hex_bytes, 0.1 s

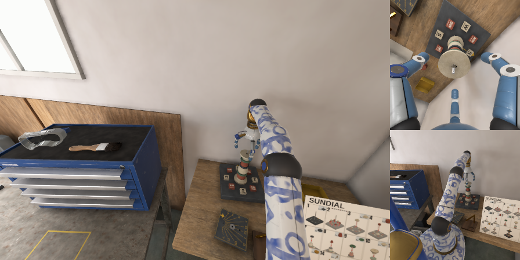R 289 494 579, 3 100 -1, 11 1 99, 110, tips 0 -63 146, 54 31 146, -55 31 147. Base. Camera 770, 0 53 85, 100 0 0

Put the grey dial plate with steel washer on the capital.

8117BD7A781C7FD83839D800800800800800800800800800800800800
